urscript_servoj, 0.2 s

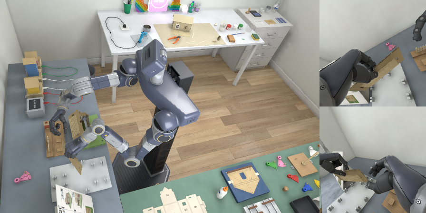R joints -9 99 141 87 128 100 95, 520 -122 939, -8 88 -47, 95 20 22, 20, tips 15 29 124, 24 64 125, 7 65 125, -10 40 66, -21 39 60. L joints -23 29 -10 107 -21 -95 28, 509 38 941, 17 1 -99, -98 -7 -17, 0, tips 16 -39 125, 23 -55 126, 7 -52 125, -10 -42 57, -21 -41 53. Torso joints 550. Base. Camera 587 752 2147, -43 -52 -74, -86 47 17
servoj([-0.1586, 1.7230, 2.4638, 1.5176, 2.2319, 1.7415, 1.6572]) # right
rq_move(202) # right
set_thumb([0.015, 0.029, 0.124]) # right
set_index([0.024, 0.064, 0.125]) # right
set_middle([0.007, 0.065, 0.125]) # right
set_ring([-0.010, 0.040, 0.066]) # right
set_little([-0.021, 0.039, 0.060]) # right
servoj([-0.3982, 0.5116, -0.1755, 1.8603, -0.3749, -1.6631, 0.4846]) # left
rq_move(255) # left
set_thumb([0.016, -0.039, 0.125]) # left
set_index([0.023, -0.055, 0.126]) # left
set_middle([0.007, -0.052, 0.125]) # left
set_ring([-0.010, -0.042, 0.057]) # left
set_little([-0.021, -0.041, 0.053]) # left
set_torso([0.550])
set_base([0.000, 0.000, 0.0000])

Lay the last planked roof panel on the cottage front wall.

servoj([-0.1871, 1.7134, 2.4780, 1.5708, 2.3134, 1.7540, 1.7085]) # right
set_ring([-0.010, 0.040, 0.065]) # right
servoj([-0.3984, 0.5130, -0.1755, 1.8605, -0.3749, -1.6645, 0.4840]) # left
set_thumb([0.015, -0.047, 0.123]) # left
set_index([0.023, -0.053, 0.125]) # left
set_middle([0.006, -0.046, 0.123]) # left
set_little([-0.020, -0.040, 0.053]) # left
set_base([0.000, 0.000, 0.0002])
